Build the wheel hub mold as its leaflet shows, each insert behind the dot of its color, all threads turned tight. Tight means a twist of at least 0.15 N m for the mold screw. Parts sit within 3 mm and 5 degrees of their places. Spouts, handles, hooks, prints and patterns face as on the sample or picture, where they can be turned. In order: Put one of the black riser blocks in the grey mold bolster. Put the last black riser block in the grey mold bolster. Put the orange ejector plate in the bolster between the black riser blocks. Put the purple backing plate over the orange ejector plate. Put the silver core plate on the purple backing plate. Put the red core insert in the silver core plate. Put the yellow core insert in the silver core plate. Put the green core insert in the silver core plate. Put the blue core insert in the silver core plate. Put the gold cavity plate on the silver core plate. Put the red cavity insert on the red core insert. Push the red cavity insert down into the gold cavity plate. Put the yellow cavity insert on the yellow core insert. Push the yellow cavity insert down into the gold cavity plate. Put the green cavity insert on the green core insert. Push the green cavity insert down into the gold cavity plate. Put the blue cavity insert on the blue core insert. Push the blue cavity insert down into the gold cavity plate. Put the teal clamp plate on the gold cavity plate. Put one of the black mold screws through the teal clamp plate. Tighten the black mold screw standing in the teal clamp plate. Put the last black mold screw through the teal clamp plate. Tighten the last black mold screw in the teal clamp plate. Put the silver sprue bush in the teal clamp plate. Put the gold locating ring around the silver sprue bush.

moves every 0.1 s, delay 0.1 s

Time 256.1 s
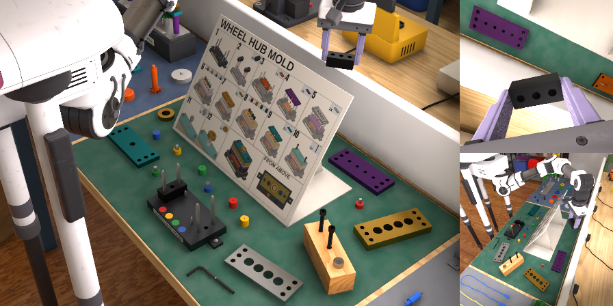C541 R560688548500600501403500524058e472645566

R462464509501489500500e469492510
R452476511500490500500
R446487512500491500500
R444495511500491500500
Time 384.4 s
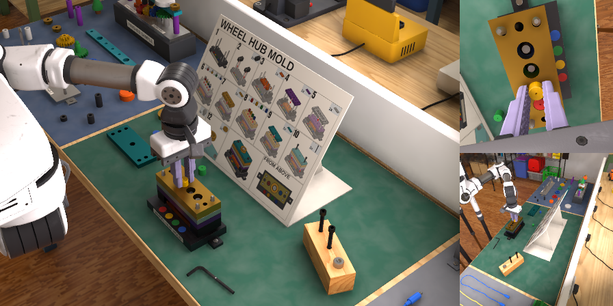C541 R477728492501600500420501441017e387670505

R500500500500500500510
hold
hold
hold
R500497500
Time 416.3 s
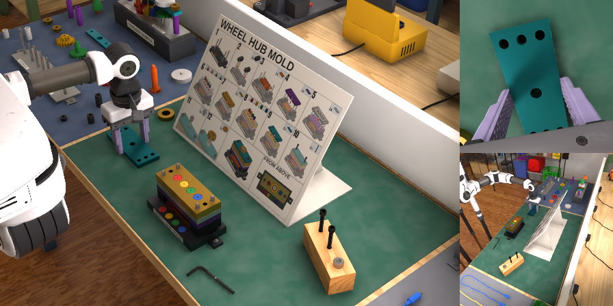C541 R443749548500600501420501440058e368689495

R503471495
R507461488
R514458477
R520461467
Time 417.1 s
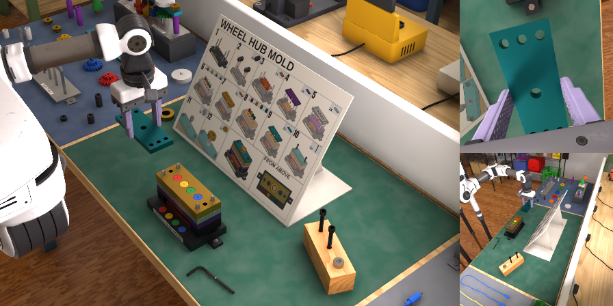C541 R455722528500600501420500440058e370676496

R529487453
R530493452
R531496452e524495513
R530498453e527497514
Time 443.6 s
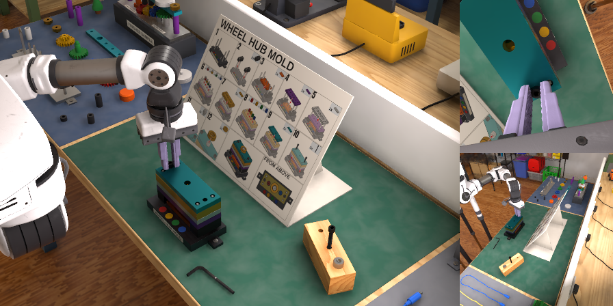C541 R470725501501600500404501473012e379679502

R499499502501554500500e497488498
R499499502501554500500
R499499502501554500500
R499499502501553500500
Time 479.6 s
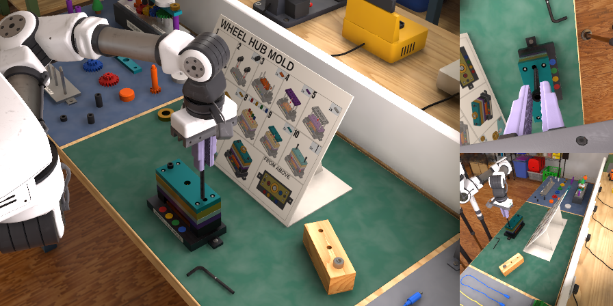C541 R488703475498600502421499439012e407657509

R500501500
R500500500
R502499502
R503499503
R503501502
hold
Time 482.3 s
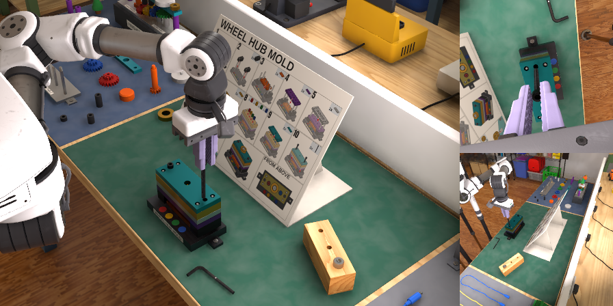C541 R489703476498600502421499439012e407657509

R500501499
R501502500
R501503500
hold
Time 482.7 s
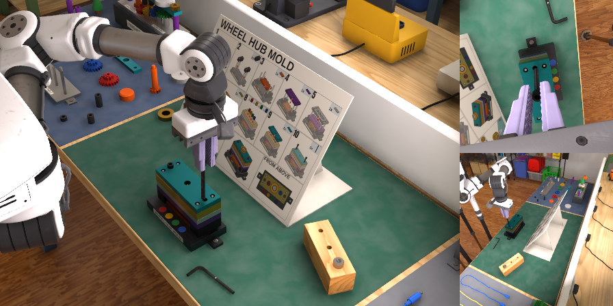C541 R489703475497600502421499439012e407657509

hold
R500501500
R500499500
R498499501
R497499502
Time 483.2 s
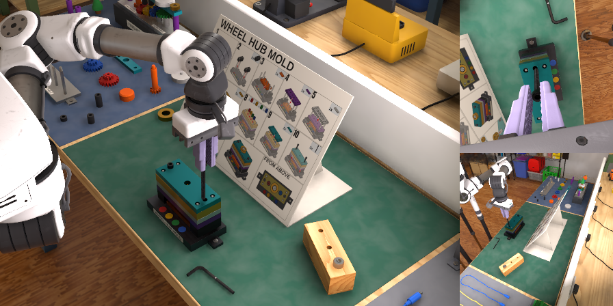C541 R489703475498600502421499439012e407657509

R497500502
R499501501
R500502500
R500503500
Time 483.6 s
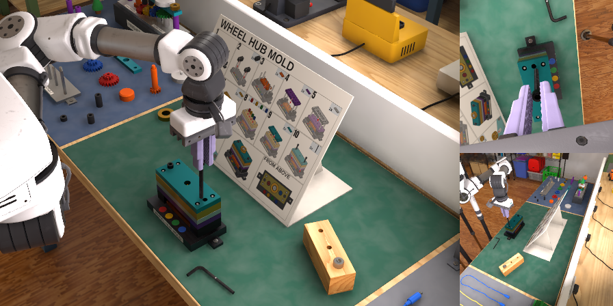C541 R488703476498600502421499439012e406657508

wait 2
R500500500
R501497500
R502496500497500498500
R504496499495500497500
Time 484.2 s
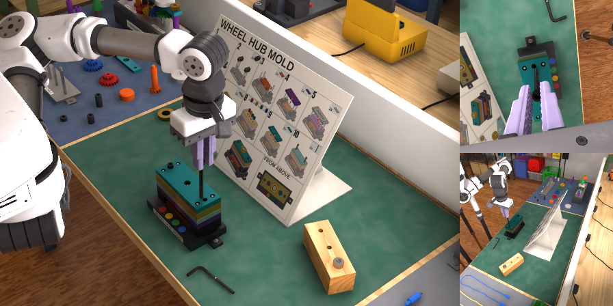C541 R488703476498600502421499439012e406657508

R503498500496500497500
hold
hold
hold
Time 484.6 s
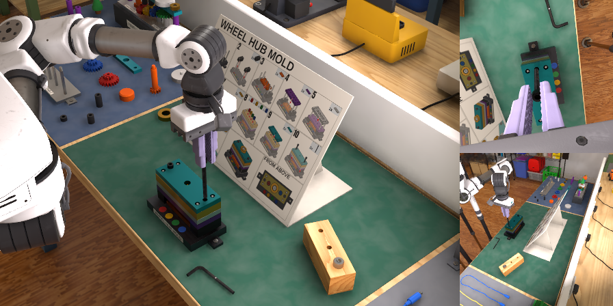C541 R489702476501600497421499439012e405660509

R499502500
R499504500
R500504500
R500503500
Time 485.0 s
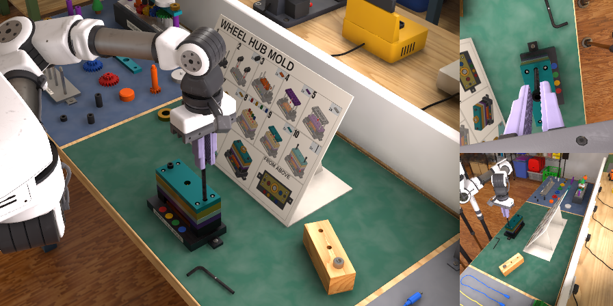C541 R489703476501600497421499439012e405660509

R500502500
hold
hold
R500503500
R500508500
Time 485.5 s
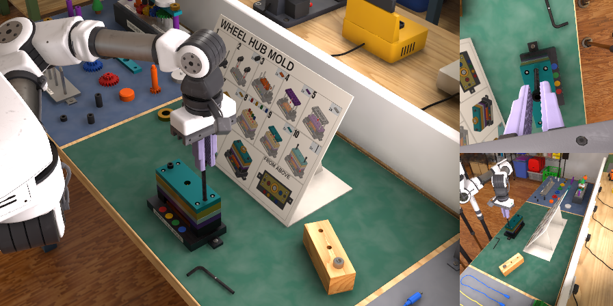C541 R489703476501600497421499439012e405660509

R500515500
R500521499
R500526499
R500528500
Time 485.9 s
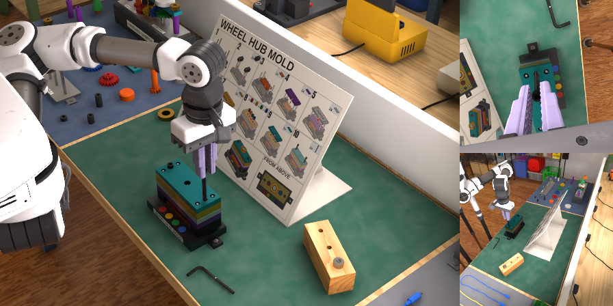C541 R489709476501600497421499439012e404663510

R500527500
R500524500
R500517500
R500511500
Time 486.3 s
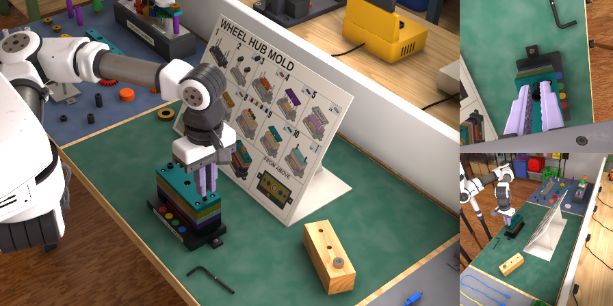C541 R489721476501600497421499439012e404669510

R500507500
R500504500
hold
hold
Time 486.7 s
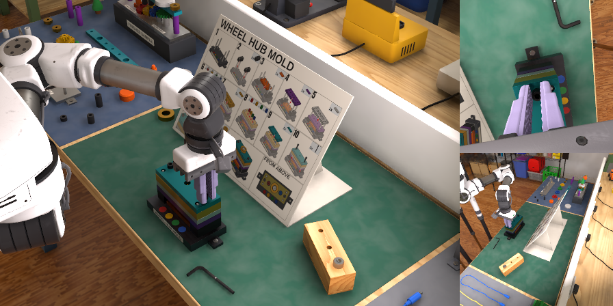C541 R489724476501600497421499439012e404670511

R500501500500500501512
hold
hold
hold
hold
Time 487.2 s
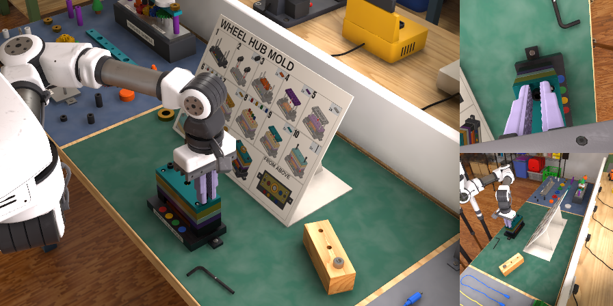C541 R489724476501600497421499439012e404670511

hold
hold
hold
R499497500
R499493502501501500500
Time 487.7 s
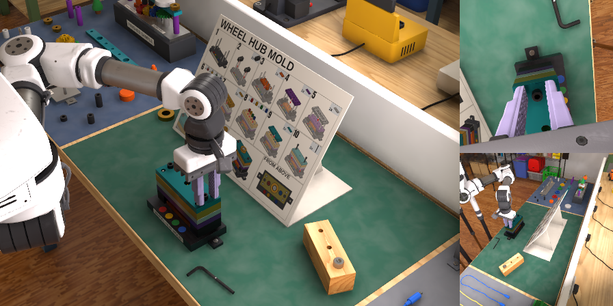C541 R489724476500600497421498439024e404670511

R498494503502501500500
R498500503502500500500
R498504502502500500500
hold
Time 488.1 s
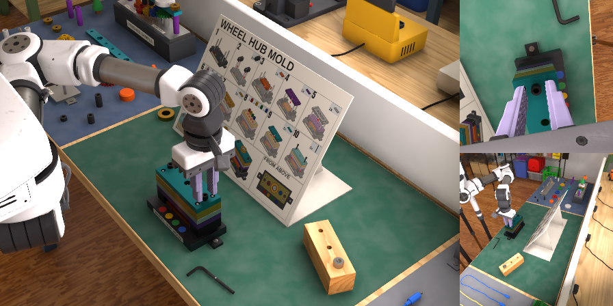C541 R488723477500600499420500439024e404669510

hold
hold
R500503501500493500500
R500506501500486500500
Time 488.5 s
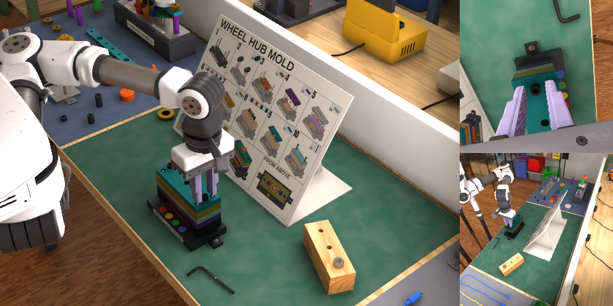C541 R488724477500600500421500439024e404669510

R500504500500480500500
R500501499500474500500
R500500500500463500500
R500500500500453500500
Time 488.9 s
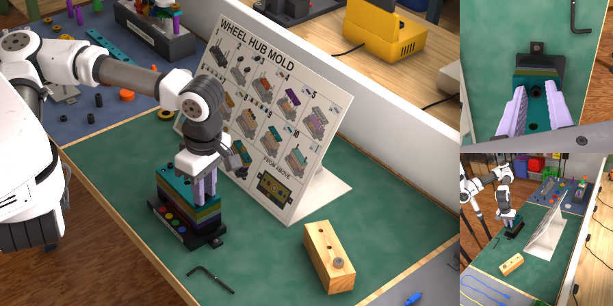C541 R488725477500600500446500416024e403667510

R500500500500449500500
R500500500500448500500
R501500500500447500500e499490498
R500500500500447500500
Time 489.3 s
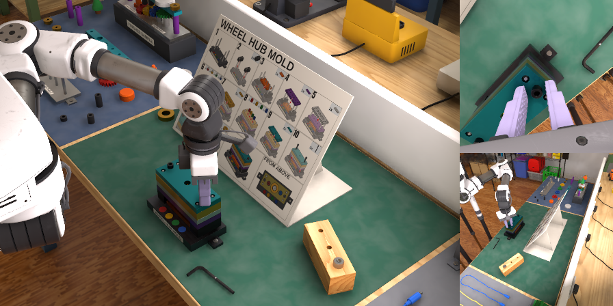C541 R488725477501600500517500401024e403662509

R500500500500447500500
R500500500500447500500
R500500500500448500500
R500500500500448500500
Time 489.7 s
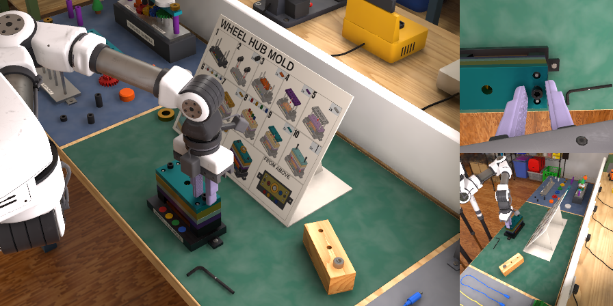C541 R488725477501600500581499442024e403656508

R500500500500447500500e500496499
R500500500500447500500e501504501
R500500500500447500500
R500500500500449500500
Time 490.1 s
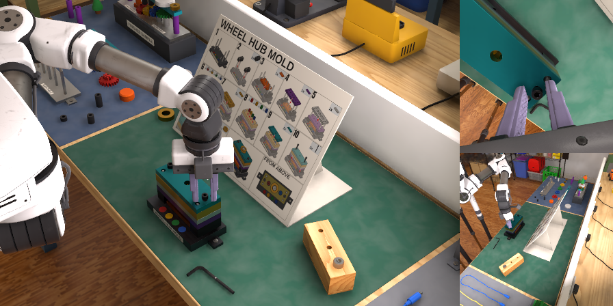C541 R488725477501600500599499514024e403654507

R500500500500458501500e501489497
R500500500500471500476
R500500500500494500500
R500500500500517500500
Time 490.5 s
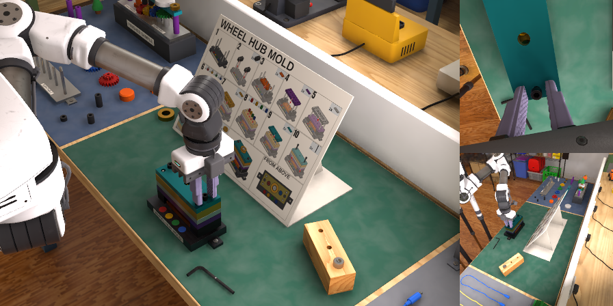C541 R488725477501600500578499562024e403649505

R500499500500537500500
R500500500500548500500
R500500500500553500500
R500500500500554500500
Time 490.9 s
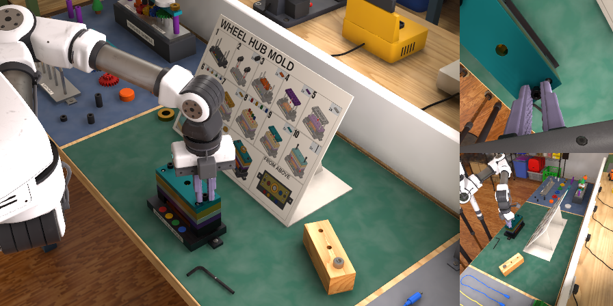C541 R488725477501600500599499511012e403653506

R499500500500554500500
R499500500500554500500e499519505
R499500500500554500500
R499500500500554500500
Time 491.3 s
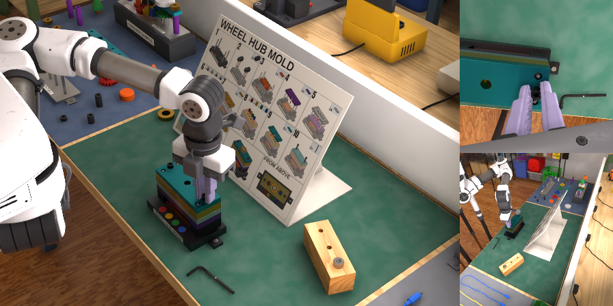C541 R488725477501600500578499437012e403660508

R499500500500554500500
R499500500500554500500
R499499500500554500500
R498499501500553500500
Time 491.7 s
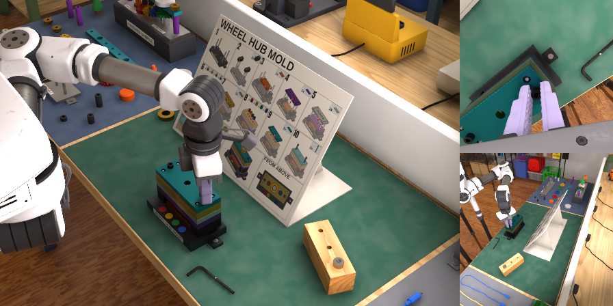C541 R488725477501600500510500401012e403666510

R498499501500553500500
R498499501500554500500
R499499501500554500500e502515502
R499499501501554500500
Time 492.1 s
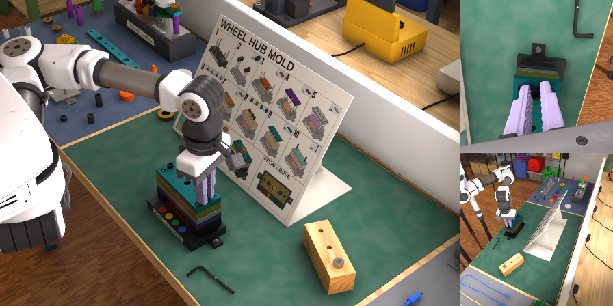C541 R488725477501600499437500422012e403671511

R499499502501554500500
R499499502501554500500
R499499502501553500500
R499499502501553500500
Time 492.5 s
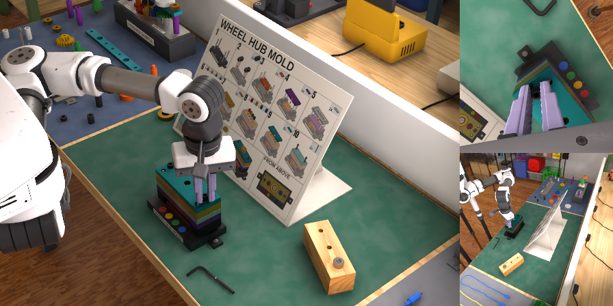C541 R488725477501600500401501490012e404676511

R499499502500554500500
R499499502500554500500
R500499502501554500500e499493500
R500499502501554500500e498490500
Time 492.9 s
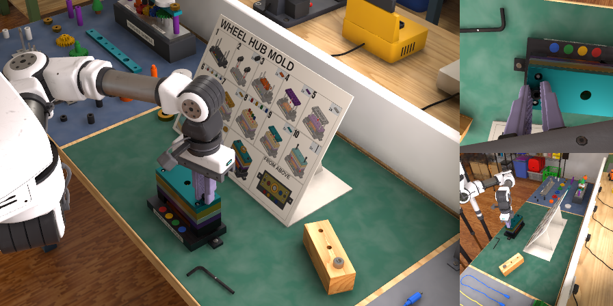C541 R488725477500600499423501563012e405680511

R500499502501554499500
R500499502501552499500
R500499501501543500500
R500499501500531500500
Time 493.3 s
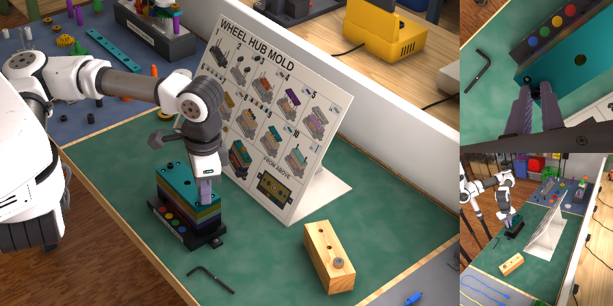C541 R488725477501600500488500599012e404679511

R500499501500517500500
hold
hold
R500498501500492500510
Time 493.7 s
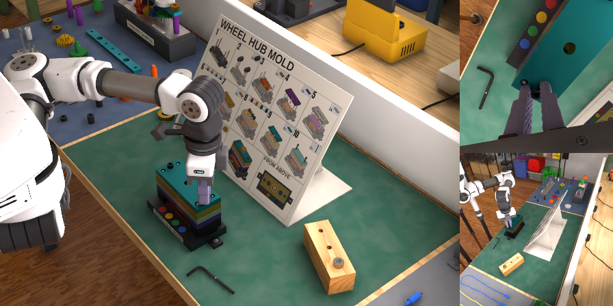C541 R488725477501600500510500600012e405680512

R500498501501485500500
R500498501501478500500
R500498501500472500500
R500499500500460500500
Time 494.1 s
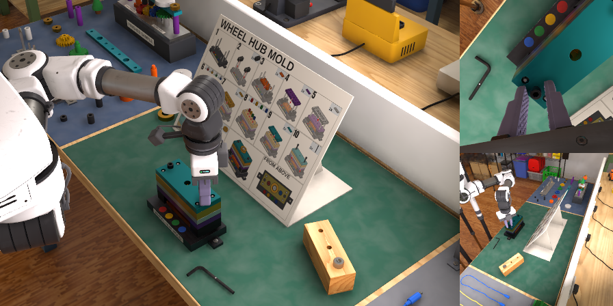C541 R488725477501600500486500599022e405679511

R500500500500449500500
R500500500500444500500
R500500500500444500500
R500500500500444500500
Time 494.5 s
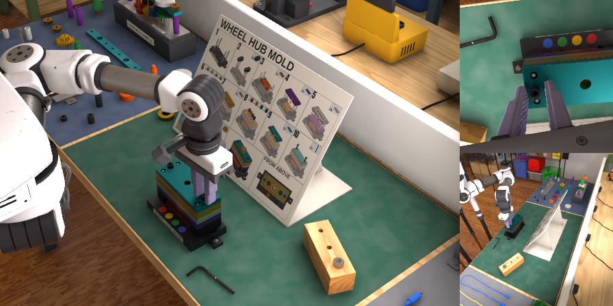C541 R488725477501600500423500564022e404675511

R500500500500443500500
R500500500500443500500
R500500500499443500500
R500500500499444500500
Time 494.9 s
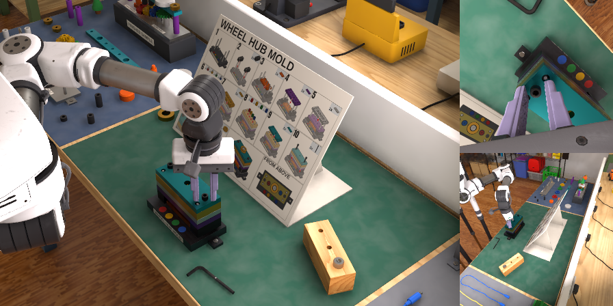C541 R488725477500600500401500487022e404669510

R500499500500444500500e499490498
R500499499500443500500
R500500499500443500500
R500500500500444500500
